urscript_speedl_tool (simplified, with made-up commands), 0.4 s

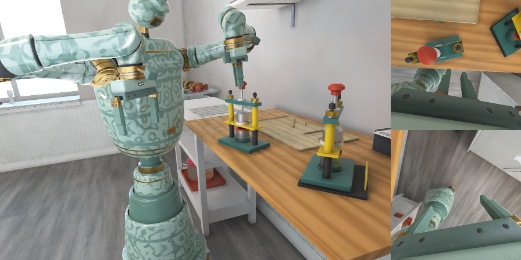R -159 161 641, 1 100 0, -55 0 -84, 110. L 149 100 896, 10 99 1, 12 0 -99, 24. Base. Camera 1241, -2 28 96, 100 7 0

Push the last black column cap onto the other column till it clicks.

right: speedl(in_tool([0.000, 0.000, 0.000, 0.00, 0.00, 0.00]), a=5)
right: rq_move(0)
left: speedl(in_tool([-0.174, 0.025, -0.040, -0.10, 0.29, 0.55]), a=5)
left: rq_move(83)
set_base([0.000, 0.000, 0.000])
